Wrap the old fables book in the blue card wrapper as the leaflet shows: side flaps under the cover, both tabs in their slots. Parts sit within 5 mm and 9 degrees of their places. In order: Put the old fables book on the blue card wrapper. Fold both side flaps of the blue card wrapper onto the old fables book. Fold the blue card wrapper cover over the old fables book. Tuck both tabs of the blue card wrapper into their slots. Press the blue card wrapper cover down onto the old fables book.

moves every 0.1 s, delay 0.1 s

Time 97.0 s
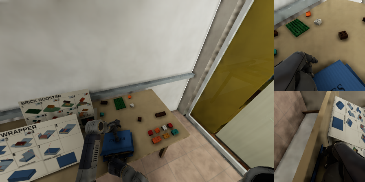C538 R471670294494570571400498493051t514502625i514591626m506544575r490540566l479539560e563636218 L468659331536592483504480402068t515509623i515394624m506456575r490460566l479461560e451640243

hold
Lt501499501
hold
Ri501499500
Rt500504500 Lt501500499
hold
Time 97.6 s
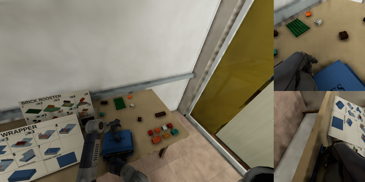C538 R471670295493570572400498493050t514502624i515591625m506544575r490540566l479539560e563636219 L468659331536592483504480402067t516508624i515394624m506456575r490460566l479461560e452640244

hold
Ri501499500 Lt501499501
Rt500505500 Lt500499501
R500502500
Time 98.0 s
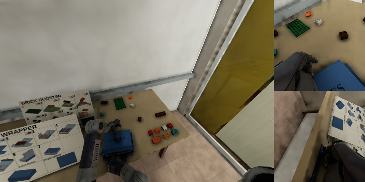C538 R471670295493570572400498493050t514503624i515591625m506544575r490540566l479539560e563636219 L468659331536592483504480402068t516508623i515394624m506456575r490460566l479461560e452640244

Ri501498500
hold
Rt501504500
Lt500500499
Rt501504501
Lt500499500
hold
